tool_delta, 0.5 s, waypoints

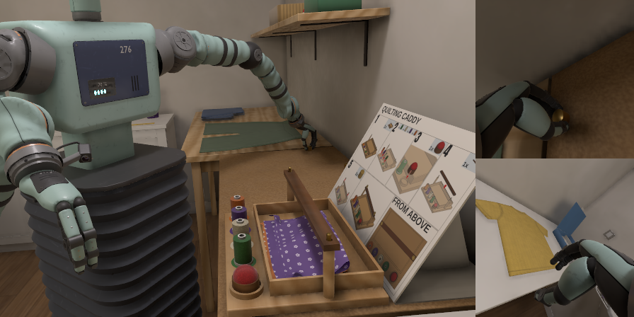R -206 229 394, 16 96 -21, 62 -26 -74, 45, tips 13 10 105, 18 68 105, 3 68 105. L 266 410 1468, 0 100 0, -84 0 -54, 15, tips 13 -25 104, 18 -54 105, 3 -52 105. Base. Camera 424, -2 29 96, 100 7 0

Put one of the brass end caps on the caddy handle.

R500500500t500500500m500500500 L518522485499501510486t501488497i499508498m500504498 B500500500
